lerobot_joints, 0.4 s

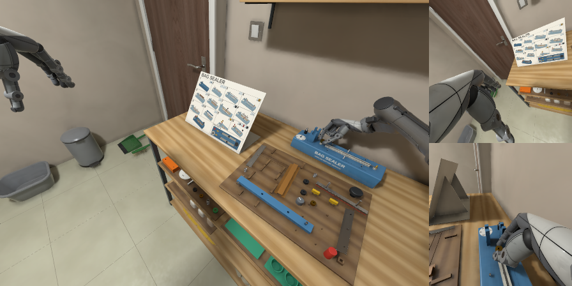R joints 55 59 -40 52 112 -62 -13, 763 -455 85, -9 52 -85, 97 22 3, 4, tips 16 35 135, 17 63 135, 6 47 77, -11 43 68. L joints 53 112 -18 131 102 -76 48, 472 399 414, 0 0 -100, -100 0 0, 104, tips 9 10 133, 25 -112 135, 6 -113 135, -11 -113 131. Torso joints 661. Base. Camera 139 5 569, 76 5 -65, 6 -100 0
{"right_j1.pos": 54.9, "right_j2.pos": 59.4, "right_j3.pos": -40.2, "right_j4.pos": 52.5, "right_j5.pos": 111.9, "right_j6.pos": -61.5, "right_j7.pos": -13.0, "right_grip.pos": 4, "right_thumb_x.pos": 16.0, "right_thumb_y.pos": 35.1, "right_thumb_z.pos": 134.7, "right_index_x.pos": 17.1, "right_index_y.pos": 62.9, "right_index_z.pos": 135.3, "right_middle_x.pos": 6.4, "right_middle_y.pos": 47.5, "right_middle_z.pos": 76.5, "right_ring_x.pos": -10.5, "right_ring_y.pos": 43.4, "right_ring_z.pos": 67.7, "left_j1.pos": 52.6, "left_j2.pos": 112.2, "left_j3.pos": -17.7, "left_j4.pos": 130.9, "left_j5.pos": 102.3, "left_j6.pos": -75.8, "left_j7.pos": 48.1, "left_grip.pos": 100, "left_thumb_x.pos": 8.8, "left_thumb_y.pos": 10.0, "left_thumb_z.pos": 133.1, "left_index_x.pos": 24.9, "left_index_y.pos": -112.4, "left_index_z.pos": 134.9, "left_middle_x.pos": 6.5, "left_middle_y.pos": -112.6, "left_middle_z.pos": 135.3, "left_ring_x.pos": -11.3, "left_ring_y.pos": -113.3, "left_ring_z.pos": 131.3, "t1.pos": 660.7, "forward.pos": 0.0, "left.pos": 0.0, "turn_left.pos": 0.0}

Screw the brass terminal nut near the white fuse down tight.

{"right_j1.pos": 47.7, "right_j2.pos": 71.5, "right_j3.pos": -52.7, "right_j4.pos": 82.6, "right_j5.pos": 83.7, "right_j6.pos": -33.1, "right_j7.pos": 43.4, "right_grip.pos": 0, "right_thumb_x.pos": 17.7, "right_thumb_y.pos": 50.4, "right_thumb_z.pos": 130.0, "right_index_x.pos": 18.8, "right_index_y.pos": 51.7, "right_index_z.pos": 131.4, "right_middle_x.pos": 6.5, "right_middle_y.pos": 47.6, "right_middle_z.pos": 72.5, "right_ring_x.pos": -10.5, "right_ring_y.pos": 43.9, "right_ring_z.pos": 63.5, "left_j1.pos": 52.6, "left_j2.pos": 111.9, "left_j3.pos": -17.6, "left_j4.pos": 130.8, "left_j5.pos": 102.2, "left_j6.pos": -76.0, "left_j7.pos": 48.2, "left_grip.pos": 100, "left_thumb_x.pos": 8.8, "left_thumb_y.pos": 10.0, "left_thumb_z.pos": 133.1, "left_index_x.pos": 24.9, "left_index_y.pos": -112.4, "left_index_z.pos": 134.9, "left_middle_x.pos": 6.5, "left_middle_y.pos": -112.6, "left_middle_z.pos": 135.3, "left_ring_x.pos": -11.3, "left_ring_y.pos": -113.3, "left_ring_z.pos": 131.3, "t1.pos": 660.4, "forward.pos": 0.0, "left.pos": 0.0, "turn_left.pos": 0.0}
